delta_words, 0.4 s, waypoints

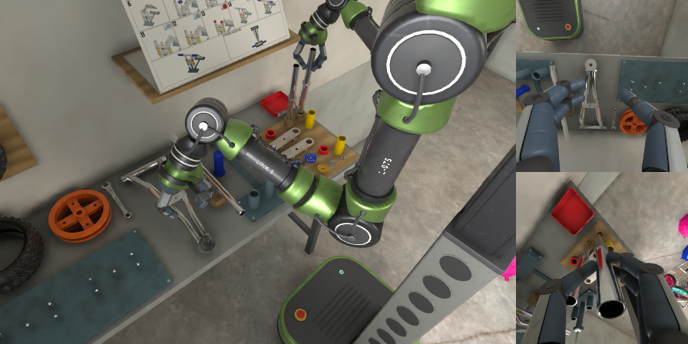R 198 721 1072, 4 100 0, 100 -4 2, 12, tips 0 -15 144, 12 14 146, -12 15 146. L -133 695 474, 0 100 -1, -81 0 -59, 48, tips 0 33 145, 12 -32 146, -12 -32 146. Base. Camera 960, 3 77 64, 100 -4 0

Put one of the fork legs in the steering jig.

R right 22 up 69 near 47 tipaway 5 ccw 7 tipleft 6 close 12t500510496i500492497m500492497 L right 0 open 1t500500500i500500500m500500500 B500500500
